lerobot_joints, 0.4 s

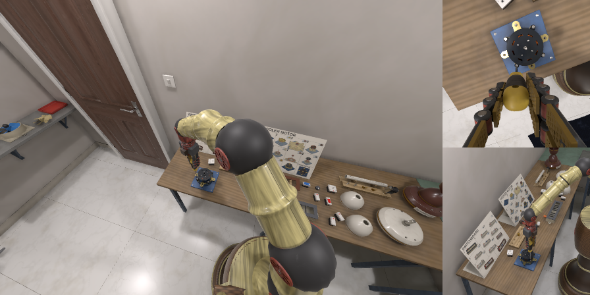R joints -39 20 26 81 0 53 -109, 521 393 245, 0 0 -100, -54 -84 0, 31. Torso joints 271. Base. Camera 54 202 958, 64 4 -77, 7 -100 0
{"j1.pos": -38.6, "j2.pos": 19.8, "j3.pos": 25.8, "j4.pos": 81.0, "j5.pos": 0.0, "j6.pos": 53.1, "j7.pos": -108.8, "grip.pos": 23, "t1.pos": 270.9, "forward.pos": 0.0, "left.pos": 0.0, "turn_left.pos": 0.0}

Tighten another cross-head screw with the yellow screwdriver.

{"j1.pos": -38.6, "j2.pos": 20.1, "j3.pos": 26.3, "j4.pos": 81.2, "j5.pos": 0.0, "j6.pos": 52.0, "j7.pos": -108.8, "grip.pos": 16, "t1.pos": 270.9, "forward.pos": 0.1, "left.pos": -0.1, "turn_left.pos": 0.0}
